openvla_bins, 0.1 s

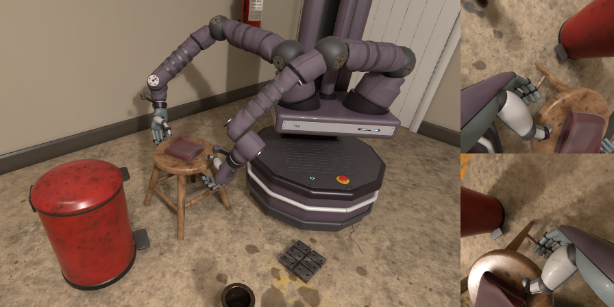R -279 -60 1223, 50 77 -39, -54 63 56, 58, tips 15 6 140, 21 78 140, 4 79 141, -12 79 136, -27 82 121. L -89 57 1055, -59 -12 80, 9 -99 -8, 58, tips 15 -6 140, 21 -78 140, 4 -79 140, -12 -79 136, -28 -82 121. Camera 908, 5 -84 -53

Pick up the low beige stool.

132 130 125 128 128 128 129 128 128 128 128 128 128 128 128 128 128 128 128 128 128 128 123 125 132 128 128 128 129 128 128 128 128 128 128 128 128 128 128 128 128 128 128 128
